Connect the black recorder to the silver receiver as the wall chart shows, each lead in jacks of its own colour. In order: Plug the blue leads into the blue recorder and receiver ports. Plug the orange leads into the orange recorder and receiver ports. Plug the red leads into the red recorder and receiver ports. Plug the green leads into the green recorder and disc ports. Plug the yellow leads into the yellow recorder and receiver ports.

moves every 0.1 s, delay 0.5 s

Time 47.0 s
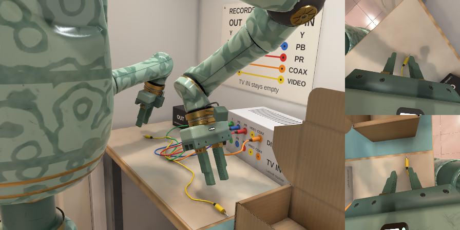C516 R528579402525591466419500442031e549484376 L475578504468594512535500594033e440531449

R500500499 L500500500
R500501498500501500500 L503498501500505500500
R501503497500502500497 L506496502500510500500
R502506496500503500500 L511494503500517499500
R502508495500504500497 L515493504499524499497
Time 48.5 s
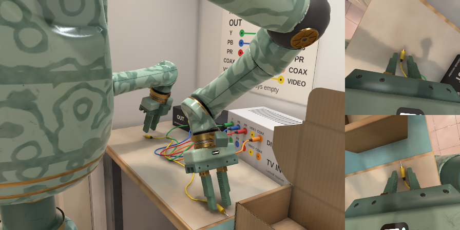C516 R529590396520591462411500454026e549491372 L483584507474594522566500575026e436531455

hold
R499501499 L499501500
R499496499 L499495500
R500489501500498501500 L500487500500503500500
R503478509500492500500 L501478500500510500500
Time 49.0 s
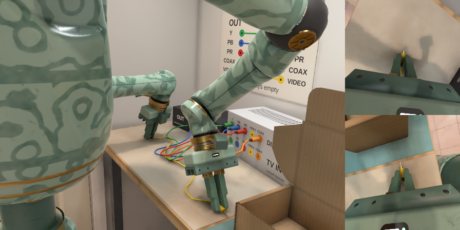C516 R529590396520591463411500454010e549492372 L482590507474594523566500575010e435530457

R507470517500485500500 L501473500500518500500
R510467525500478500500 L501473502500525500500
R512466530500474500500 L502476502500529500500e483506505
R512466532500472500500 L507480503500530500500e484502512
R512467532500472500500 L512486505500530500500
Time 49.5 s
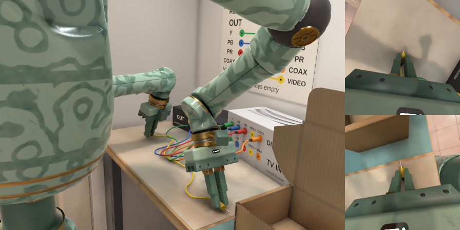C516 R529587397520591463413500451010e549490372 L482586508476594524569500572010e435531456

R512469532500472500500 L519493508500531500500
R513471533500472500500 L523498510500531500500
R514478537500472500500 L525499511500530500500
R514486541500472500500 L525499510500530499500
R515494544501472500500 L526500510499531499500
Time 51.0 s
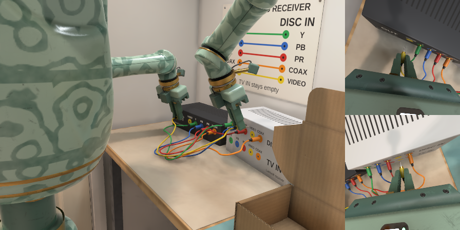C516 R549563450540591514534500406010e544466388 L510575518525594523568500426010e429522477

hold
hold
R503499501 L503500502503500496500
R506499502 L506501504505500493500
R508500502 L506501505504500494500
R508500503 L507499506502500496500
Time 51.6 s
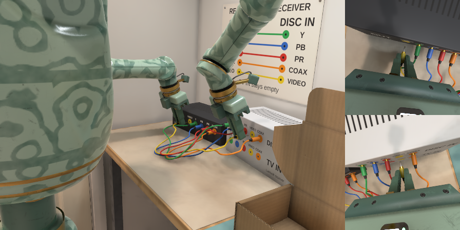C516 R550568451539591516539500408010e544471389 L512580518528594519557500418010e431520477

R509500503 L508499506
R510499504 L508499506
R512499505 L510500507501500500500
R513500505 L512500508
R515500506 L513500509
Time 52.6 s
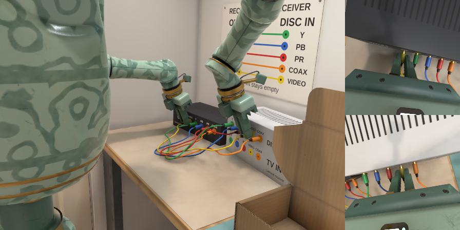C516 R555568453537591516539500408010e544473388 L517581523534591524557500418010e435518477

hold
L511499504500501497500
L512499506500503497500
L513499507501503498500
L511499505501502498500
L511499505501502497500
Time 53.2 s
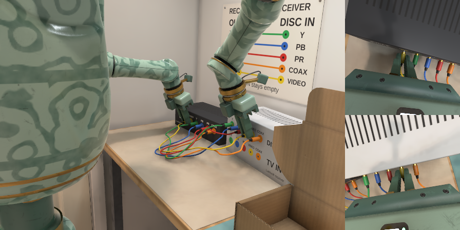C516 R555568453537592515538500408010e543473389 L517581524534591524556501417010e437516477

hold
hold
hold
R507500502501500499500 L504500501500500499500
R501500500500500500500 L500499500500500500500
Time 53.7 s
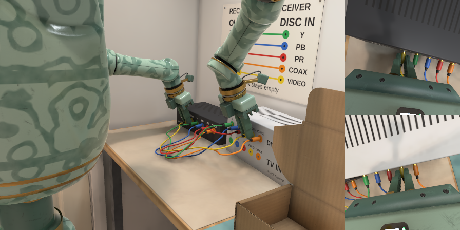C516 R555568453537592515538500408010e543473389 L518581525535591522552500415010e439514478

R500500500 L500499499
R500500500500500499512 L500500499500500500512
hold
hold
hold
R499498499 L499498500
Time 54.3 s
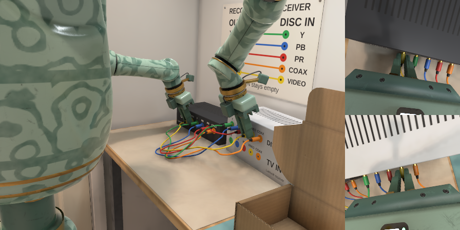C516 R556568453536592515538500408010e544473388 L519581526536591522551500414010e438515478

R497494499 L498495499
R495489497500501500512 L495490497500500500512
R488480494 L488480492e475510507
R480471491500500500537 L481471488500500500535
R471464488 L473465484
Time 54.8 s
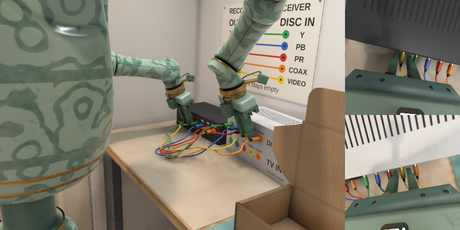C516 R556568453537592515539499408022e544473389 L519581525536591522551500414022e438515478

R467463486500500500510 L469463482500500500511
R472470488e501477495 L474470485
R481480492 L482480490
R491490496 L491490495
hold
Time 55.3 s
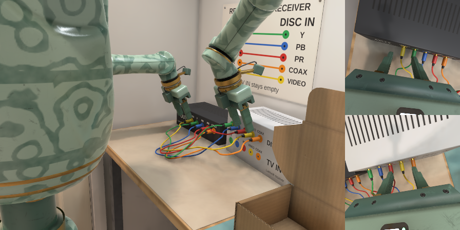C516 R551560451537592515538500407059e545465387 L514573523536591522552500414059e428519481

R499499499
hold
L500499499
R500500500
hold
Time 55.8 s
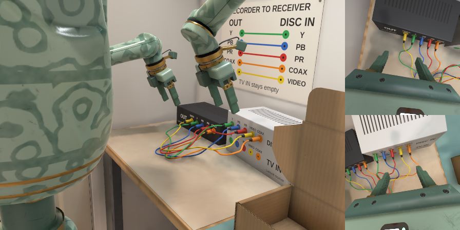C516 R538547446537591515538500408069e545454385 L503559516536590523552501414070e414522483

hold
hold
hold
hold
hold
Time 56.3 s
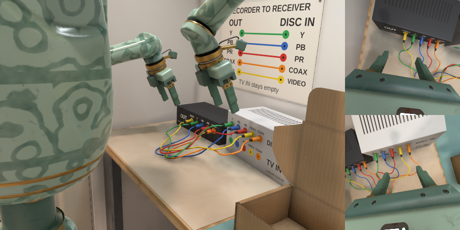C516 R538546446537592515538500407069e545454385 L503559516536591522552500414070e414522483

hold
hold
hold
hold
hold
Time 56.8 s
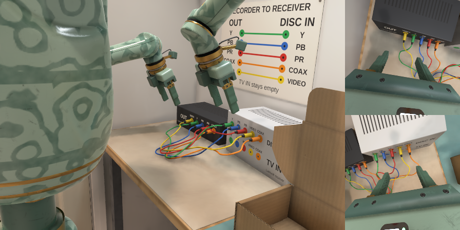C516 R538547446537592515538500407069e545454385 L503559516536591522552500414070e414522483

done
